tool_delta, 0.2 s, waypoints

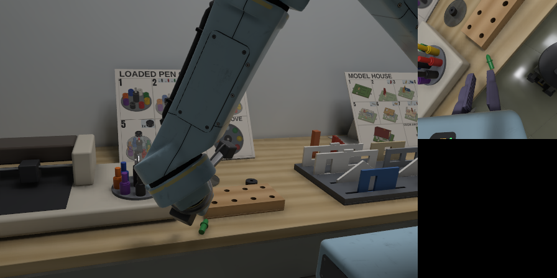R -5 284 523, 16 67 72, 90 19 -38, 21. Camera 358, 1 29 96, 100 -4 0

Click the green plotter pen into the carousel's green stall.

R490509515498498474500
